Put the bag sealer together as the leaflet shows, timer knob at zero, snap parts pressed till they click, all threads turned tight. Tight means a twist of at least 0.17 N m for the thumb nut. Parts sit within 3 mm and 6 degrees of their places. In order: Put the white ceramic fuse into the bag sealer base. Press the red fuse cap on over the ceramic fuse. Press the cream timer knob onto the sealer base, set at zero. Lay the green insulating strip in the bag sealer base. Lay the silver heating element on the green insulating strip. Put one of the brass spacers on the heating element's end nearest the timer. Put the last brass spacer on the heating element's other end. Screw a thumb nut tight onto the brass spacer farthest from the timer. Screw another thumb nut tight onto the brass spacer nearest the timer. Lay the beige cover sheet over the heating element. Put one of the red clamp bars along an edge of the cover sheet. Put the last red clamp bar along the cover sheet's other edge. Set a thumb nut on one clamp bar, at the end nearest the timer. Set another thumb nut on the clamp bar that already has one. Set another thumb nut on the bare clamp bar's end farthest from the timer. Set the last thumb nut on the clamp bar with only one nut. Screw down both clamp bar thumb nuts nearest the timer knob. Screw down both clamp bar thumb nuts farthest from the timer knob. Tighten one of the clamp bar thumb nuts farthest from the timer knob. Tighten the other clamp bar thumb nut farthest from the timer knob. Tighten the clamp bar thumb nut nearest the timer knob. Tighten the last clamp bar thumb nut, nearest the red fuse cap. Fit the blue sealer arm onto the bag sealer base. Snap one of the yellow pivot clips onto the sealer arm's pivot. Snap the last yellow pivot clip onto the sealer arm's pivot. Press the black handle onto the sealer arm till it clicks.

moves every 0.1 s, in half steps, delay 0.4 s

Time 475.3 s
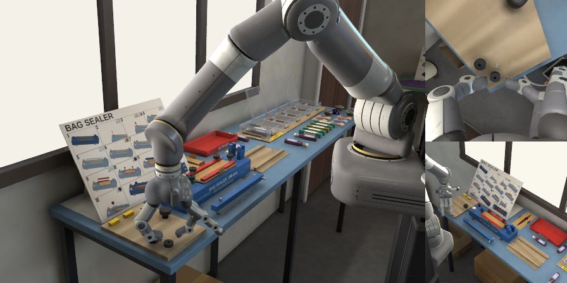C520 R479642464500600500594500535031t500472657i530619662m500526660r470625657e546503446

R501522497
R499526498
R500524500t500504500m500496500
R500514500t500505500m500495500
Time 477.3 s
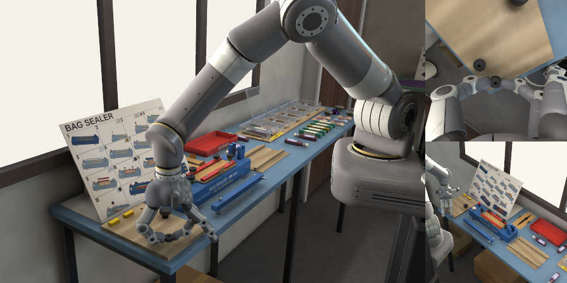C520 R479640465500600500594500535018t500477657i530609670m500518660r470607670e548500447

Rm500499499r500508495
Rt500501500i500503497r500510494
R501496502t500502499m500496498r500508495
R502486506t500504499i500497501m500494498r500501500
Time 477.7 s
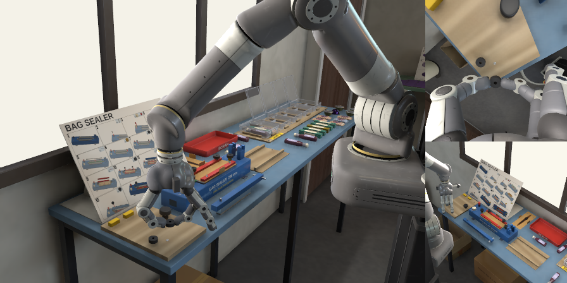C520 R480634466500600500594500535019t500476658i530607671m500519660r470599674e550498447

R506476517500502500500t500505498i500493504m500492497r500494504
R520478551500506500500i500493504r500492505
R536488586500508500500i500493504r500492504
R542492608500510500500i500493504m500494498r500494503
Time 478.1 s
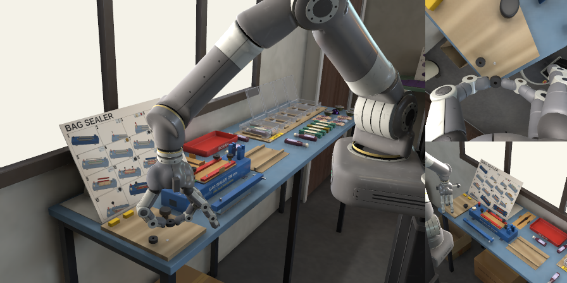C520 R480634466500600500594500535020t500476658i530610668m500519660r470608669e550497447

R545494616499512498500t500503499i500494503m500495499r500495503
R546494618499512498500i500497502m500496499r500498501
R546494618502510499500t500502499i500502499m500497498r500502499
R548494617502510499500i500507497m500497498r500507496
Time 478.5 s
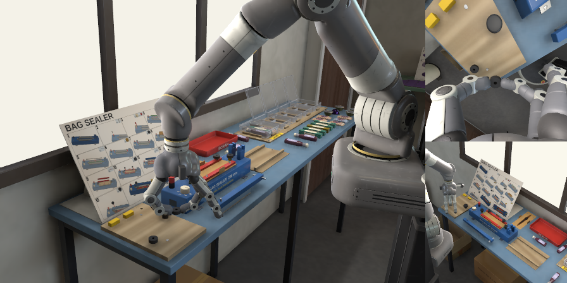C520 R484630477500600500595500531018t500477658i530603672m500518660r470602673e552493453

R547494615500512500500t500501500i500510495m500498499r500510494
R546494618500512500500i500511494r500511494
R546492618502512499500i500508495m500497499r500508495
R548494617502512499500t500502499
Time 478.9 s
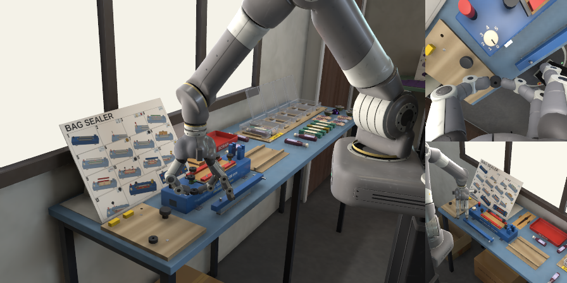C520 R494628503500600500597500523019t500477658i530599674m500519661r470598675e551488465

R546494618502512499500
R546494618500512500500e493504568
R545494616500510500500e496506569
R543498610502510499500i500499501m500496499r500499501
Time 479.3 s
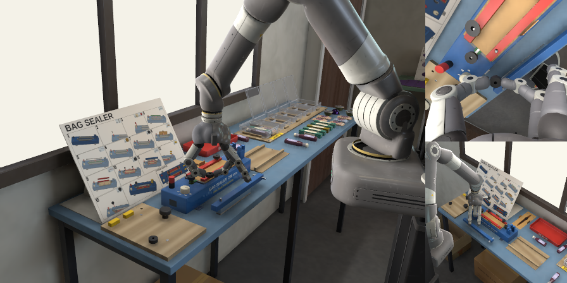C520 R505627529500600499599500514020t500476658i530610668m500519660r470610668e550486478

R538504594502510499500i500498501r500498501
R522516557r500498502
R508526521i500499500
R500520500m500497498r500501500
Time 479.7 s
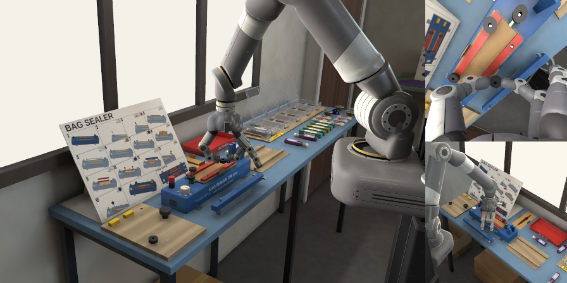C520 R516626558500600499600500505020t500476658i530612667m500519660r470612667e548489496

Ri500503498m500498499r500502498
Rt500501499i500505497r500504497
R500500500i500505496r500505496
R500502500i500504497r500505496
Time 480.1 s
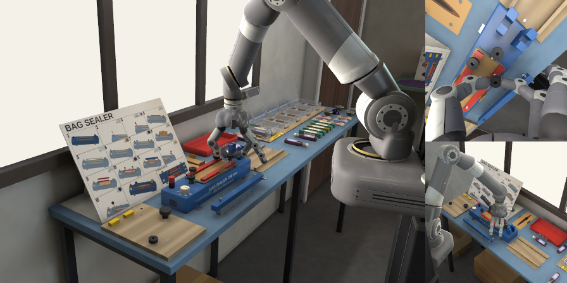C520 R520629569500600499600500501019t500476658i530610668m500519661r470610668e546491502

Rt500502499i500502499r500502498
Ri500499501m500497498r500499501
R500504500t500503499i500496503m500496498r500497502
R499510498r500496503
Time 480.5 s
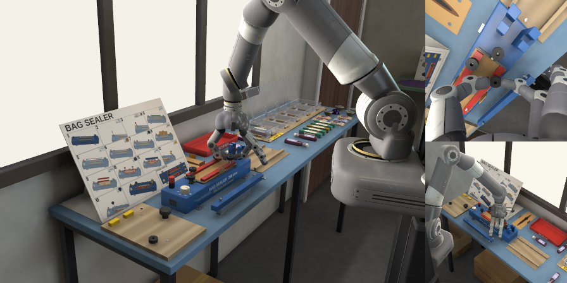C520 R520630568500600500600500501020t500476658i530614665m500519661r470614666e545492502

R500512500i500495503m500496498r500495504
R500512500i500494504r500494504
Ri500494504r500494504
Ri500495503r500497502
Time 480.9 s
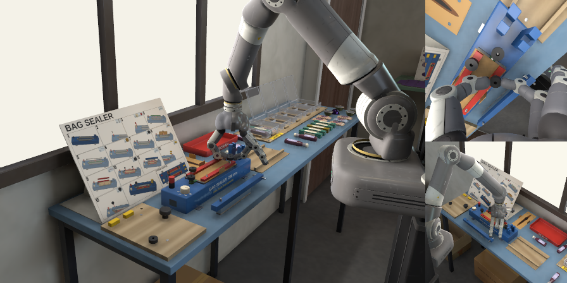C520 R520630568500600500600500501019t500476658i530615665m500519660r470615665e545492502

Rt500504499i500495503m500494498r500496502
Ri500494503r500495503
Rt500503499m500495498r500497502
Rt500501500i500501500m500498500r500501499
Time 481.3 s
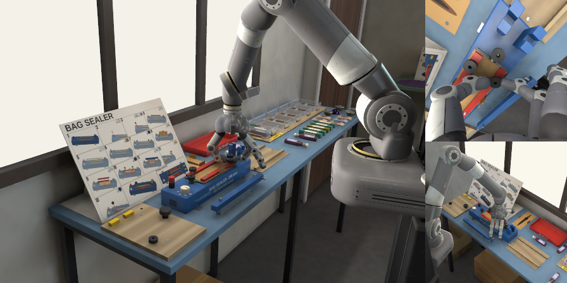C520 R520633568500600500600500501019t500477657i530608669m500519660r470608669e544493503

Rt500499500i500504498m500501500r500504498
Rt500497500m500502500
R500500500t500496500m500504500r500502499
R500488500t500495500m500504500
R499470498t500497500i500504498m500505500r500503498
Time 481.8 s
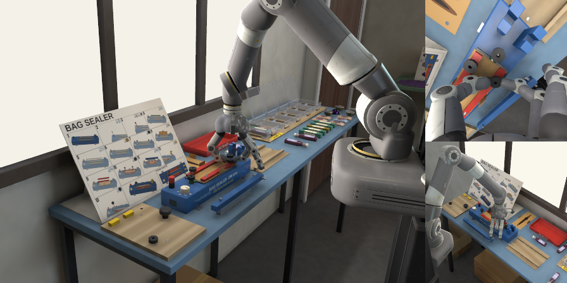C520 R520633568500600500600500501019t500477657i530602673m500519660r470604672e544493503

R496452490500492500500i500511493r500510493
R488446477500478500500i500514490r500513490
R473466451500454500500i500511491r500512491
R461492427500434500500i500508493r500508493
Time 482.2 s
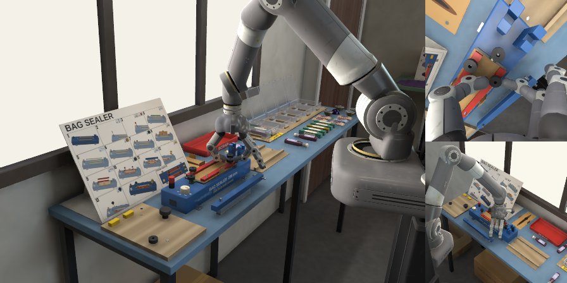C520 R520632568500600500600500501026t500473658i530606671m500523660r470607670e544493503

R453504414500424500500i500505495r500505496
R452504410499420498500
R454502408499418498500i500502498r500504496
R454504408498418501500r500502498
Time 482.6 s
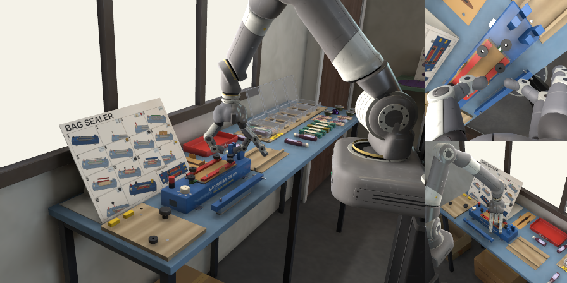C520 R517622562500600500598500520031t500471657i530619662m500526660r470619661e551486497

R452504410498418501500
R452504410500420500500r500503497
R451504408500420500500
R454504408498420501500
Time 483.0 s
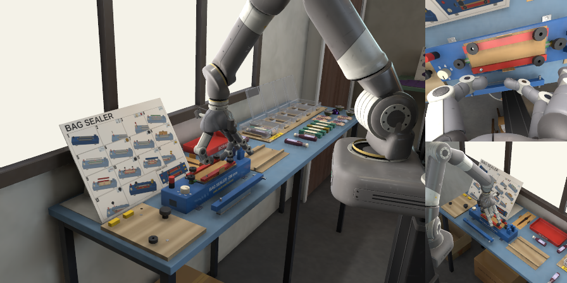C520 R507623543501600500568499573031t500471658i530624657m500526660r470623658e554483492

R455502410498418501500
R453502411498418501500
R452504410499420498500
R452504410499420498500
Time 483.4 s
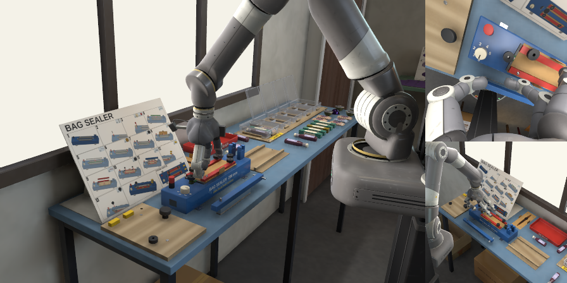C520 R496624522500600501512499599031t500471658i530624657m500526660r470622659e555483488

R452504410498420501500
R455504410498420501500
R454502408498420501500
R453504411498422501500
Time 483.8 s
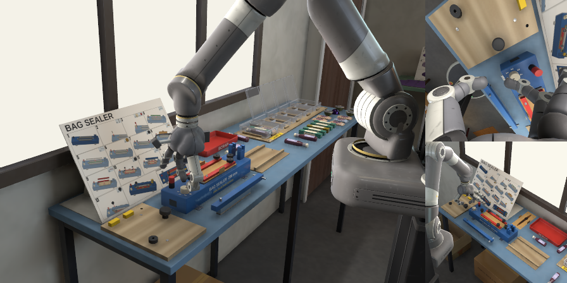C520 R486625502500600501450500587031t500471658i530624657m500526660r470622659e552485485

R459516424498432501500
R469530439500446500500
R482554464500468500500
R493570485498488501500
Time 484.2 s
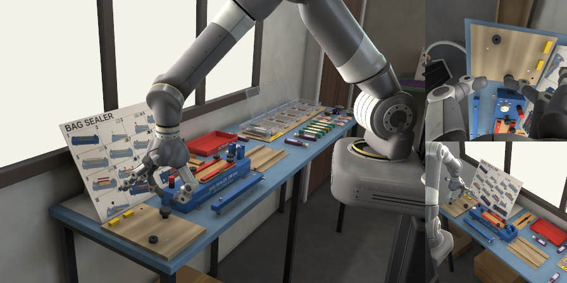C520 R474625479500600500406500534031t500471658i530624657m500526660r470622659e546490481

R499560498
R501538502499500503500
R501518502
R501508502
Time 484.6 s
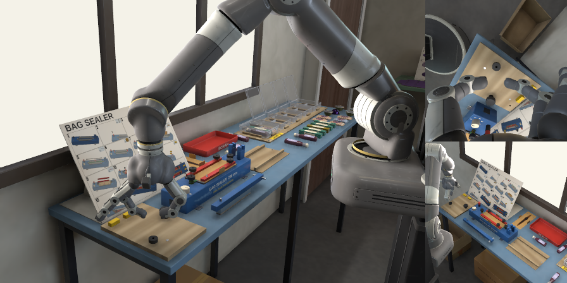C520 R468632468501600501400501500031t500471658i530624657m500526660r470622659e540496479

hold
hold
hold
R501510497
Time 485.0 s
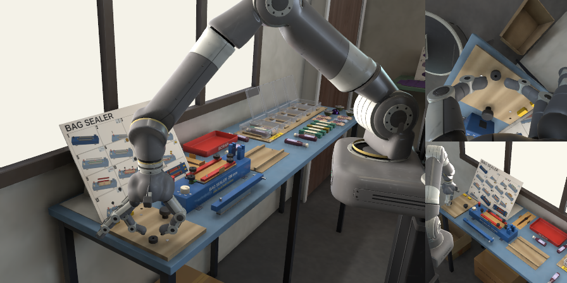C520 R468642468500600500400500498031t500471658i530624657m500526660r470622659e535501479

R500520496
R501526497
R502524499t500504501m500495500r500503498
R500514500t500505501
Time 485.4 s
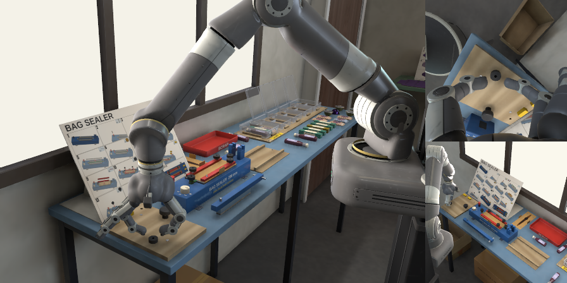C520 R468642468500600500400500499031t500471658i530624657m500526660r470622659e535501479

Rt500505500m500495500
Rt500504500m500497500
Rt500500499m500499500
Rt500504497i500498502m500489495r500497503
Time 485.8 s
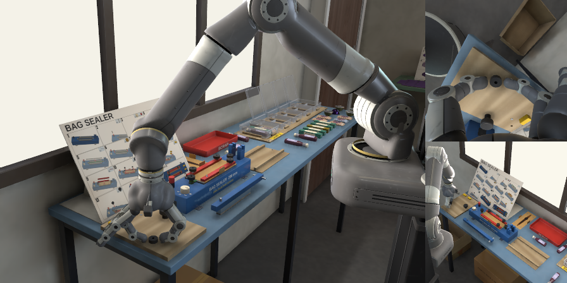C520 R468648468500600500400500499026t500474658i530624657m500523660r470623658e533504478

Rt500511493i500496504m500479488r500493506
Rt500514492i500492506m500475485r500493506
Rt500511494i500492506m500481489r500492506
R500496500t500510496i500492506m500484492r500492506
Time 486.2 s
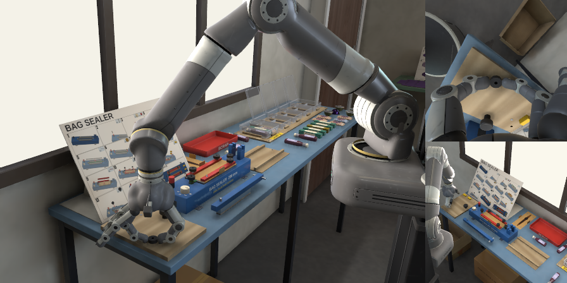C520 R468648468500600500400500499020t500476658i530624657m500520660r470624657e533504478

R501484502t500508497i500492505m500486494r500492506
R506470510t500507498i500492505m500489496r500492505
R517462539500502500500t500505498i500492505m500491496r500492505
R531460568t500503499i500493504m500493497r500492505
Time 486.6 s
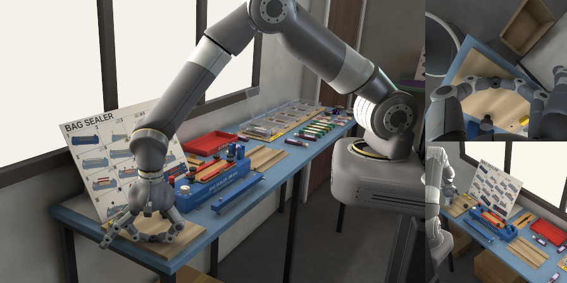C520 R468648468500600500400500499017t500477656i530616663m500517659r470616664e533504478

R535460582500502500500t500502500i500493504m500495498r500492505
R534466580t500501500i500494503m500496499r500494503
R529476560499502498500i500497502m500497499r500499500
R519484538i500503499m500498499r500504497
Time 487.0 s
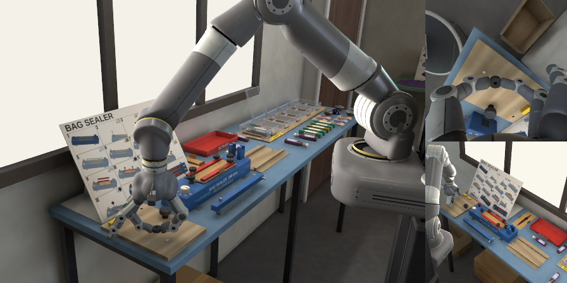C520 R471641473500600500400500500018t500477657i530607669m500518660r470606671e536500480

R508492516t500501500i500508496r500509495
R500498504i500510495m500498499r500510494
Ri500510494m500498499r500510494
R500500500502500499500i500508495r500508494
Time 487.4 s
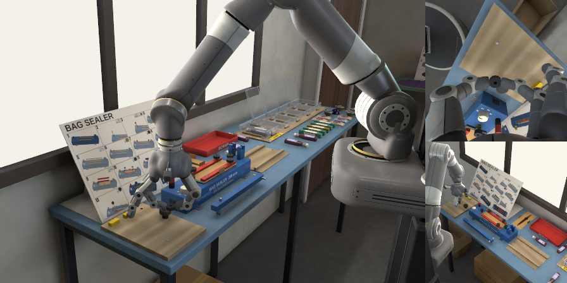C520 R478634489499600499400499501019t500476658i530601673m500519661r470600674e543492489

Rt500501499i500506496r500507495
Ri500504497
R501498502i500502498
R502486506t500502499i500501499m500497498r500499501
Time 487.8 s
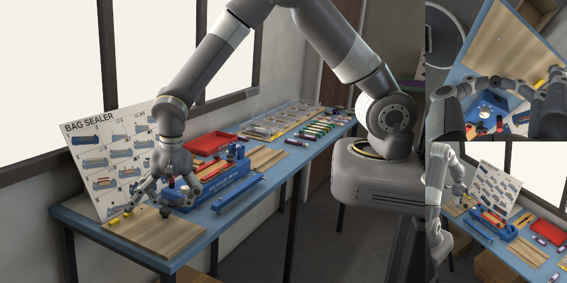C520 R478634490500600500400500501020t500476658i530612667m500519661r470612667e544491490

R507472515t500503499i500502499m500496498r500495504
R523464547500502500500i500501499r500493505
R536464584500504500500i500498501m500495498r500493505
R545464604t500503499i500495503r500493504
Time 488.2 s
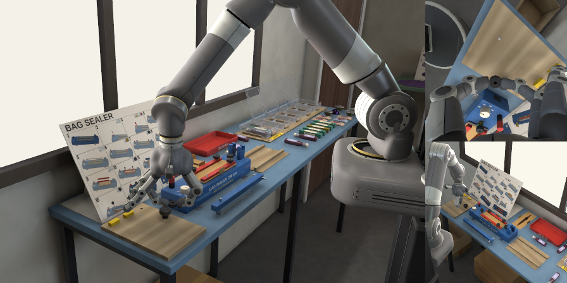C520 R478633490500600500400500501020t500475658i530615665m500519661r470617663e544491490

R548464609499502498500t500504499i500492505r500493504
R551464610499504498500t500503499i500492505r500494503
R551466610i500492505r500495503
R550474608500504500500i500495503m500496498r500498501
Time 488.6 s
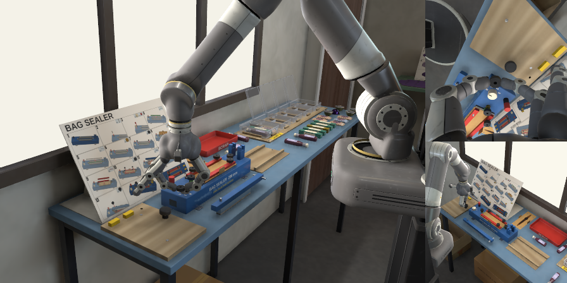C520 R485625506500600500400500502019t500476658i530613666m500519660r470609669e553484497

R545490597t500502499i500499500m500497499r500502499
R528528563502502499500i500504497r500505497
R511562529i500506496r500507496
R503564508i500507496r500507496
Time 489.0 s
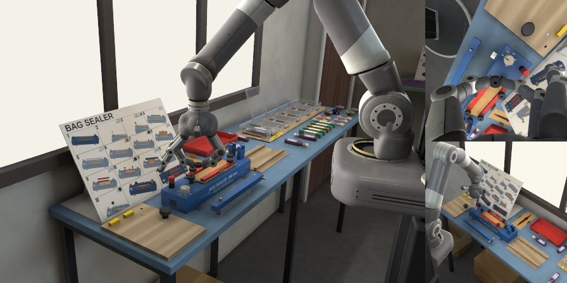C520 R495618527500600499400500504019t500476658i530605671m500519660r470603672e561480504

R501544502i500506497m500497499r500506496
R502520499t500501500i500505497r500505497
R499508498i500503497m500498499r500504497
Ri500503497r500504497
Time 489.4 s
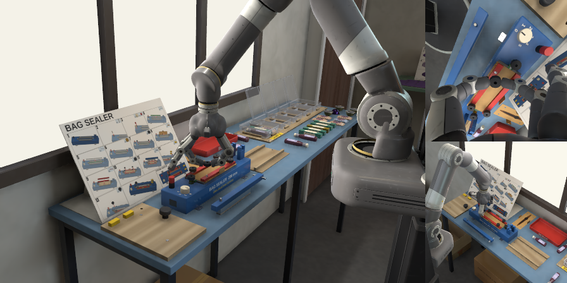C520 R500627539500600500400500506020t500476658i530609669m500519660r470609669e559484512

Ri500504497
Ri500504497r500503497
Ri500503498r500503498
Rt500501499
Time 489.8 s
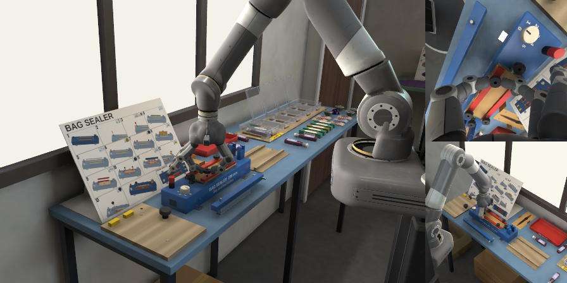C520 R500630539500600500400500506020t500476658i530613666m500519661r470614665e557485512

R501504502
R501510502
R500512500t500502499i500498501m500497498
R500510500t500503499i500496503m500496498r500498501
R500506500i500494505m500495498r500496503
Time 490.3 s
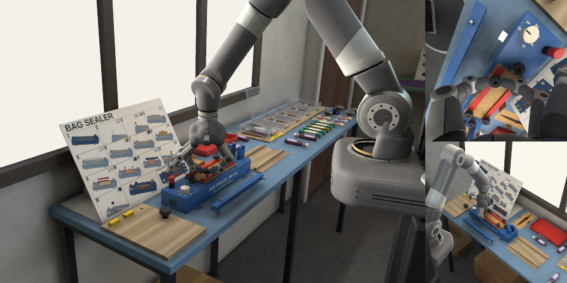C520 R500630539500600500400500506020t500476658i530618662m500519661r470619662e557485512

Rt500505498i500493505m500493497r500493505
Ri500492505r500492506
Rt500504498i500492505r500492505
Rt500502499m500495498r500495503
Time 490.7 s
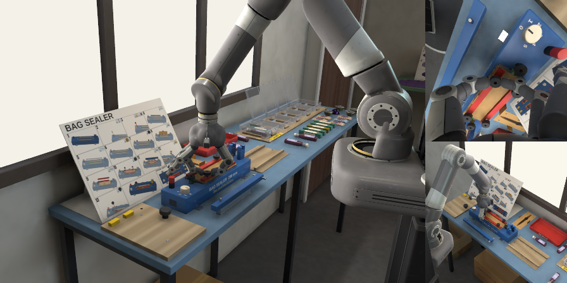C520 R500633539500600500400500506020t500476658i530616664m500519660r470617663e556486513

Rt500501500i500501499m500498500r500502499
Rt500499500i500505497m500501500r500506496
Rt500498500m500502500
R500500500t500496500m500503500
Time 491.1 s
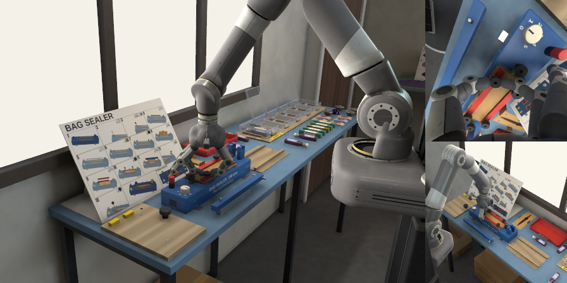C520 R500633539500600500400500506019t500477658i530607670m500519660r470608669e556486513

R500492500t500495500m500504499
R500482500i500507495m500505500r500506496
R500466500t500498500i500510493r500508494
R500458500i500510492r500508493
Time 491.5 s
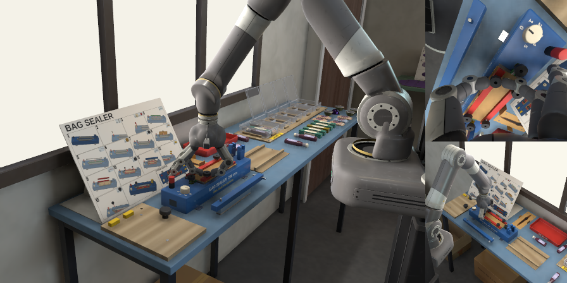C520 R500633539500600500400500506022t500475658i530611668m500521660r470613666e556486513

R500464500i500507494r500505496
R502476499i500503497r500505496
R500488500i500503497r500503497
Rt500501500r500504497
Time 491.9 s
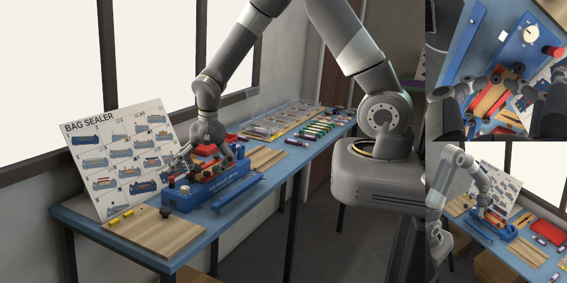C520 R500629539500600500400500506030t500471658i530617664m500525660r470619662e558484512

hold
Ri500503497
Ri500505496
Rt500493508m500508507
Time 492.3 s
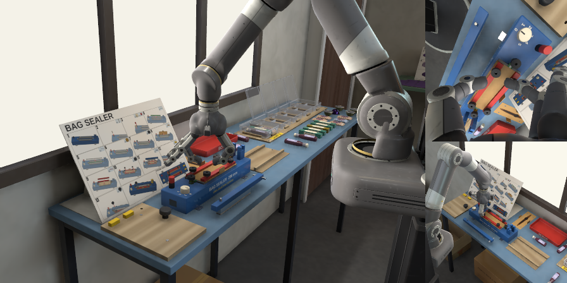C520 R501623539500600500400500506032t500471658i530619662m500526660r470622659e562481510

Rt500475518m500527517
Rt500451520i500504496m500549519
Rt500450512i500503497m500554510
Rt500462502i500503497m500536501
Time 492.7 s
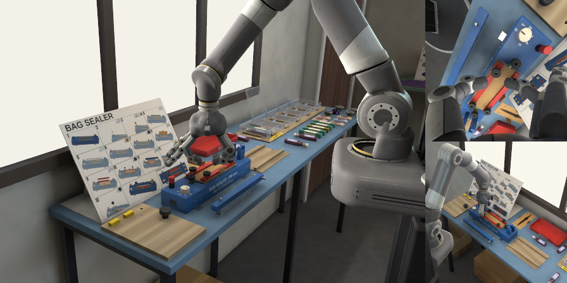C520 R500623539500600500400500506031t500472658i530619662m500526660r470624657e562482510

Rt500478497i500505496m500517497
Rt500489497
Ri500503497
Rt500502499m500497500
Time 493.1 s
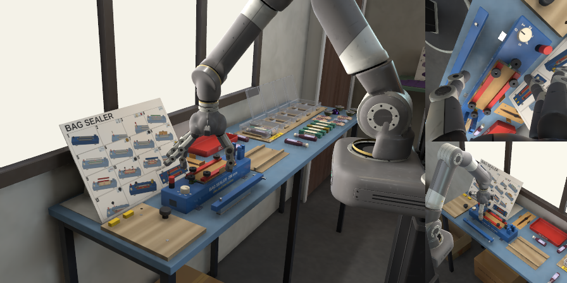C520 R500623539500600500400500506135t500423680i530621660m500581681r470624657e562482510

R498498501500504500500t500510499m500488500
R497498502500508500500t500510499
R495498503500512500500t500510499m500490499
R495500503500512500500t500508499m500490499
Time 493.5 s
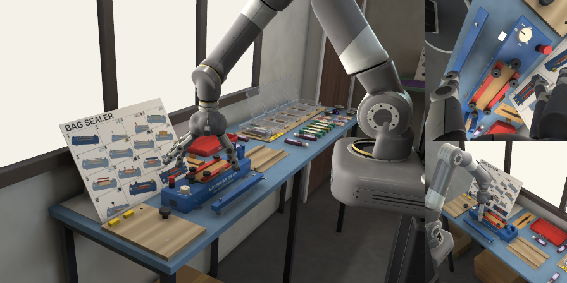C520 R500623539500600500400500506152t500409677i530625657m500589678r470624657e562482510

R495500503500512500500t500507500m500489500
R495500503500512500500t500507500m500488500
R497500502500512500500t500507500m500488500
R497500502501512502500t500507500m500488500
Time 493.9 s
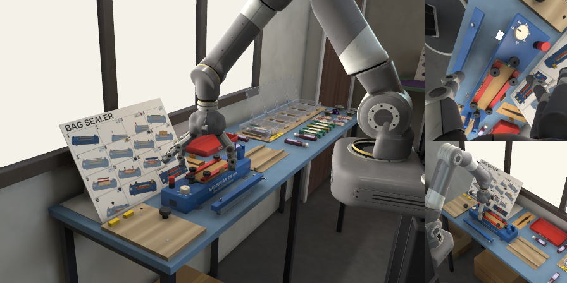C520 R500622540500600500401500513132t500421676i530625656m500576678r470624657e561482510

R495500503501512502500t500508500m500489500
R495500503500512500500t500508500m500495500
R495500503498512501500t500509500m500496500
R495500503498512501500t500509500
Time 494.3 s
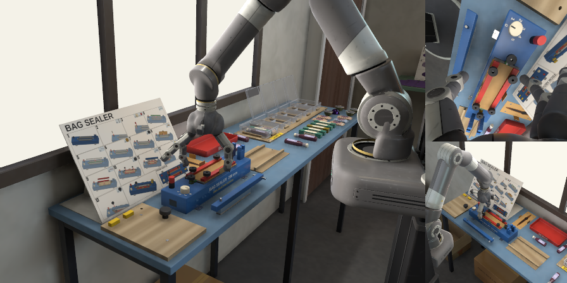C520 R499623540500600500402500522109t500429676i530625656m500561678r470624657e560482510

R497498502500512500500t500506500m500499500
R495500503501512502500t500505500i500497503m500487499r500498502
R495500503501512502500t500500499i500500501m500499500r500501500
R497500502500512500500t500503500
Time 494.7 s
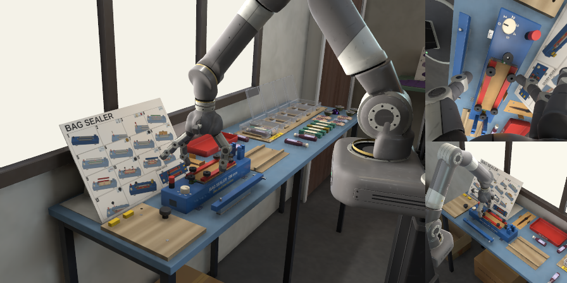C520 R498623541499600500405499531092t500438676i530625656m500553678r470624657e559483509

R495500503500512500500t500503500
R495500503500512500500m500503500
R497500502500512500500
R497500502500512500500
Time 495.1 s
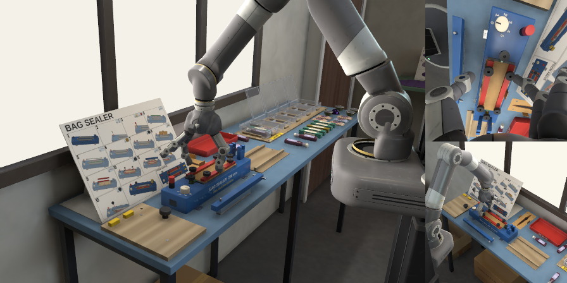C520 R496623542499600500409499541084t500442676i530624657m500549678r470625657e558483509

R495500503501512502500
R495500503501510502500
R498504501500508500500
R498508501
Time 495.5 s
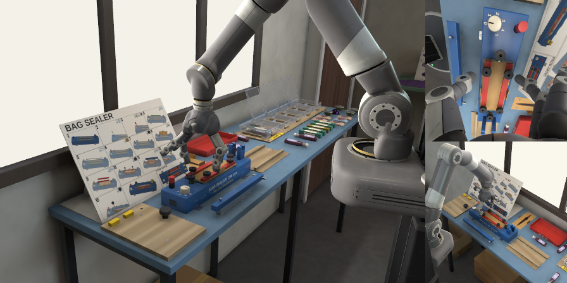C520 R496623542499600500412499548084t500445676i530624658m500552678r470624658e558483508

R498514501500502500500
R500520500
R500522500
R500520500
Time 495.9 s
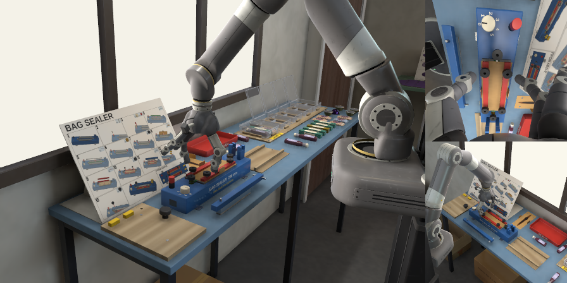C520 R495623543498600501416498555084t500445676i530624658m500552678r470624658e557484508

R500512500
hold
hold
R489500483m500499500
